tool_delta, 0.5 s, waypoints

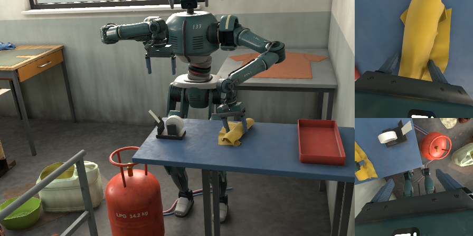R -108 502 1690, 0 100 0, -94 0 33, 110. L 213 742 1516, 22 97 -13, -84 25 49, 76. Base. Camera 769, -3 40 92, 100 7 0

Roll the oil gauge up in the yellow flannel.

R500500500 L501502504501500500465 B500500500
